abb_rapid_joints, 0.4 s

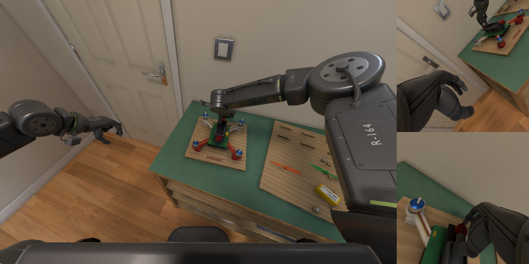R joints 106 17 -129 88 69 -69 116, 600 -120 96, 0 0 -100, 80 -60 0, 12, tips 14 22 90, 14 56 92, 5 37 56, -8 35 50, -18 34 45. L joints 119 91 -120 126 85 -53 7, 429 317 172, 0 0 -100, -87 50 0, 32, tips 13 -17 104, 20 -62 105, 5 -62 105, -8 -34 55, -18 -32 50. Torso joints 756. Base. Head 0 50. Camera 131 3 562, 64 0 -77, 0 -100 0
T_ROB_R: MoveAbsJ [105.9,17.1,-128.8,88.3,69.4,-68.8,115.9], vmax, fine, tool0;
T_ROB_R: g_MoveTo 12.3;
T_ROB_R: Set_thumb [13.8,21.8,89.7];
T_ROB_R: Set_index [14.3,56.0,92.2];
T_ROB_R: Set_middle [5.5,37.5,55.5];
T_ROB_R: Set_ring [-7.7,34.5,49.9];
T_ROB_R: Set_little [-18.2,33.8,45.2];
T_ROB_L: MoveAbsJ [119.0,91.4,-119.9,126.3,84.6,-52.7,6.7], vmax, fine, tool0;
T_ROB_L: g_MoveTo 32.4;
T_ROB_L: Set_thumb [12.8,-16.7,104.1];
T_ROB_L: Set_index [20.3,-61.5,105.2];
T_ROB_L: Set_middle [4.9,-61.8,104.9];
T_ROB_L: Set_ring [-8.5,-33.7,55.5];
T_ROB_L: Set_little [-18.1,-32.5,50.1];
Set_torso [756.0];
Set_base [0.0,0.0,0.0];
Set_head [0.1,49.9];

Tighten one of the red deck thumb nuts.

T_ROB_R: MoveAbsJ [104.1,32.7,-125.2,94.8,62.0,-39.3,66.6], vmax, fine, tool0;
T_ROB_R: g_MoveTo 19.9;
T_ROB_R: Set_thumb [14.0,17.6,89.9];
T_ROB_R: Set_index [14.3,61.7,91.3];
T_ROB_R: Set_middle [5.5,37.5,60.8];
T_ROB_R: Set_ring [-8.6,34.5,51.9];
T_ROB_R: Set_little [-18.2,33.7,47.5];
T_ROB_L: MoveAbsJ [119.1,91.5,-119.8,126.2,84.9,-52.9,6.4], vmax, fine, tool0;
T_ROB_L: Set_thumb [12.9,-16.5,104.2];
T_ROB_L: Set_index [20.3,-61.1,105.1];
T_ROB_L: Set_ring [-8.5,-33.8,55.6];
T_ROB_L: Set_little [-18.0,-32.3,49.4];
Set_torso [755.0];
